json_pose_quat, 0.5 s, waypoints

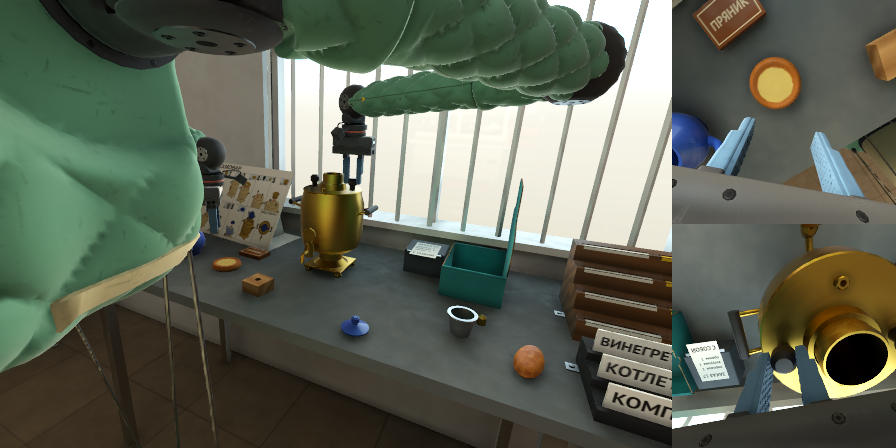R 744 -92 286, 5 1 -100, -10 100 0, 25. L 553 256 141, 0 -1 -100, -77 -64 1, 59. Base. Camera -143 -465 437, 87 41 -28, 44 -90 3
{"right": {"position": [0.744, -0.092, 0.286], "rotation": [0.025, -0.049, 0.998, 0.003], "gripper": 0.025}, "left": {"position": [0.553, 0.256, 0.141], "rotation": [0.004, 0.906, -0.423, 0.001], "gripper": 0.059}, "base": [0.000, 0.000, 0.000]}

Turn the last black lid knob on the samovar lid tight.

{"right": {"position": [0.744, -0.093, 0.286], "rotation": [0.022, 0.467, 0.884, -0.011], "gripper": 0.018}}
